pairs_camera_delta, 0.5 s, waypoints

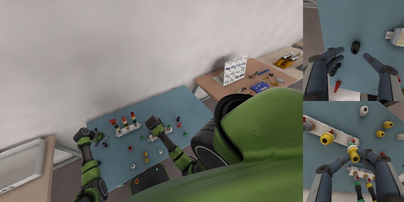R 23 250 845, -10 68 72, -55 57 -61, 13, tips 0 -14 143, 12 15 145, -12 16 145. L -419 350 856, -12 65 75, 89 -27 37, 46, tips 0 32 146, 12 -31 147, -12 -31 147. Base. Camera 1789, 0 -61 -79

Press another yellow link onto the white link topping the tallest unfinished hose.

R: position x=+0 y=-2 z=+0 rotation rx=-0.1 ry=+0.5 rz=-0.4 grip=-13 thumb thumb_x=+0 thumb_y=+36 thumb_z=-25 index index_x=+0 index_y=-31 index_z=-16 middle middle_x=+0 middle_y=-32 middle_z=-17 | L: position x=+0 y=-1 z=+2 rotation rx=-0.1 ry=+0.0 rz=+0.0 grip=-1 thumb thumb_x=+0 thumb_y=+0 thumb_z=+0 index index_x=+0 index_y=+0 index_z=+0 middle middle_x=+0 middle_y=+0 middle_z=+0 | base forward=+0 left=+0 turn_left=+0.0
